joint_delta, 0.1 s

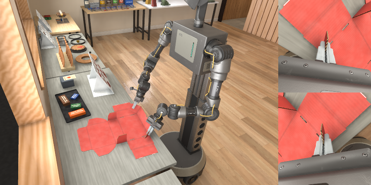R joints 14 22 -53 99 -15 -76 110, 446 -143 59, 41 -4 -91, -59 -77 -24, 2. L joints 4 13 -28 97 -9 -71 70, 474 167 59, 41 -4 -91, 44 -87 24, 2. Torso joints 924. Base. Camera 1019 1047 1125, -38 -73 -57, -90 45 3

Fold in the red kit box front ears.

R508483523487432493442498 L525508475490465490459498 B500500500
